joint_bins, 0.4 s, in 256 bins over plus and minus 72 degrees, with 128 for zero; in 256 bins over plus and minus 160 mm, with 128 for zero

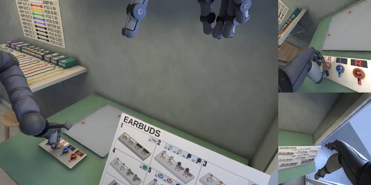R joints 120 34 -75 104 87 -103 69, 480 -100 582, 0 0 -100, 100 0 0, 96, tips 15 -12 123, 21 106 124, 4 106 125, -13 107 122, -28 104 102. L joints 15 63 -75 129 10 -103 148, 259 333 32, 0 0 -100, -26 -97 0, 1, tips 17 -35 106, 19 -57 108, 7 -45 63, -10 -42 57, -22 -42 52. Torso joints 780. Base. Camera 350 -301 618, 34 80 -49, 93 -37 6

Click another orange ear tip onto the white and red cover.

128 128 128 128 128 128 128 255 128 128 128 128 128 128 128 128 128 128 128 128 128 128 128 128 128 128 128 128 128 128 10 127 140 133 126 117 133 128 128 128 128 128 128 128 128 129 128 128 128 128
